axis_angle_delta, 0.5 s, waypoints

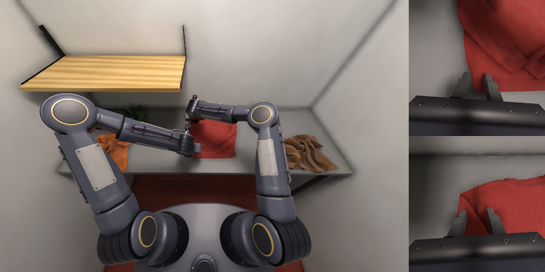R 658 58 853, 52 5 -85, 10 -100 0, 38. L 439 66 846, 45 -5 -89, -10 -100 0, 29. Base. Head 0 52. Camera 49 0 1469, 61 0 -79, 0 -100 0

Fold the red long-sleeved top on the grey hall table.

right position: 0.8 4.2 -0.5; rotation: -0.05 -0.99 0.11 1.2
left position: 0.0 0.0 0.0; rotation: 0.44 -0.18 -0.88 0.2
base: 0.0 0.0 0.0
head: 0.2 -0.1
